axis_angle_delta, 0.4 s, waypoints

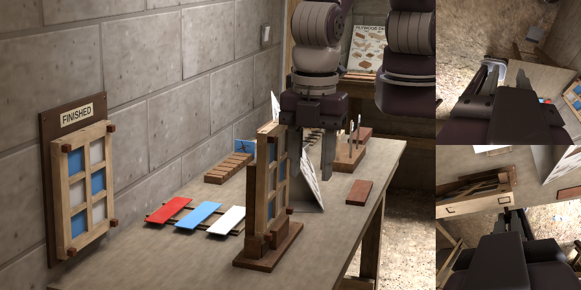R 321 38 308, -1 0 -100, 0 -100 0, 15. L 158 651 385, 0 -1 -100, 100 -1 0, 40. Base. Camera -71 1645 710, 35 -90 -27, -93 -36 1

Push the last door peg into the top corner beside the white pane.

right position: 1.7 0.0 0.0; rotation: 0.72 -0.27 0.64 0.3; gripper: 0.0
left position: -0.1 0.0 0.0
base: 0.0 0.0 0.0
